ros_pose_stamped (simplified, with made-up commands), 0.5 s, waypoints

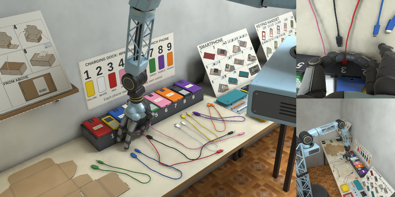R 726 -76 26, 4 -4 -100, 26 96 -3, 0, tips 0 -12 158, 30 103 172, 0 8 160, -30 100 174. Base. Camera 16 808 822, 52 -71 -48, -83 -55 -8
pose: {position: {x: 0.7256, y: -0.0760, z: 0.0256}, orientation: {x: 0.133, y: 0.991, z: -0.018, w: 0.021}}
gripper: {position: 0.0000}
thumb: {thumb_x: 0.0000, thumb_y: -0.0117, thumb_z: 0.1582}
index: {index_x: 0.0303, index_y: 0.1026, index_z: 0.1721}
middle: {middle_x: 0.0000, middle_y: 0.0076, middle_z: 0.1605}
ring: {ring_x: -0.0303, ring_y: 0.1001, ring_z: 0.1736}
base: {forward: 0.0000, left: 0.0000, turn_left: 0.000}

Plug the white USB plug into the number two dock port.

pose: {position: {x: 0.6949, y: -0.0814, z: 0.0555}, orientation: {x: 0.131, y: 0.991, z: -0.018, w: 0.025}}
gripper: {position: 0.0127}
thumb: {thumb_x: 0.0000, thumb_y: -0.0197, thumb_z: 0.1582}
index: {index_x: 0.0303, index_y: 0.1252, index_z: 0.1568}
middle: {middle_x: 0.0000, middle_y: 0.0168, middle_z: 0.1602}
ring: {ring_x: -0.0303, ring_y: 0.1243, ring_z: 0.1567}
base: {forward: 0.0003, left: 0.0000, turn_left: 0.000}
